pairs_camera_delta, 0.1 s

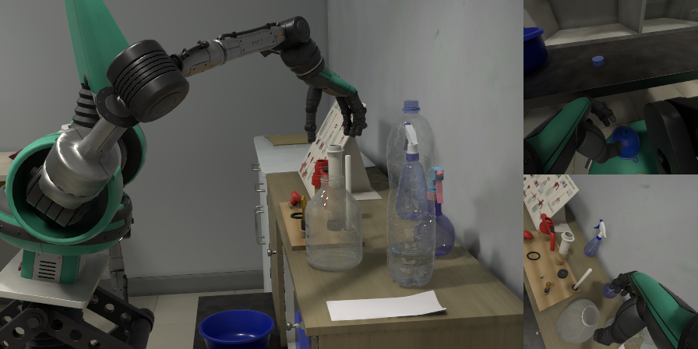R 136 -82 1325, 5 98 21, 84 -16 52, 77, tips 15 1 124, 21 93 125, 4 93 125, -12 94 122, -28 94 107. L -241 630 1708, 8 95 -31, -98 2 -18, 36, tips 15 -21 125, 24 -72 125, 6 -72 125, -10 -41 66, -21 -39 60. Base. Camera 1331, -5 -98 -21

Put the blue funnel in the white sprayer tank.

R: position x=+0 y=+0 z=+0 grip=-1 thumb thumb_x=+0 thumb_y=+0 thumb_z=+0 index index_x=+0 index_y=+0 index_z=+1 middle middle_x=+0 middle_y=+0 middle_z=+0 ring ring_x=+0 ring_y=+1 ring_z=+0 little little_x=+0 little_y=+0 little_z=+0 | L: position x=+3 y=+14 z=-5 rotation rx=+0.1 ry=-0.2 rz=+0.1 grip=-1 thumb thumb_x=+0 thumb_y=+0 thumb_z=+0 ring ring_x=+0 ring_y=+0 ring_z=+0 little little_x=+0 little_y=+0 little_z=+0
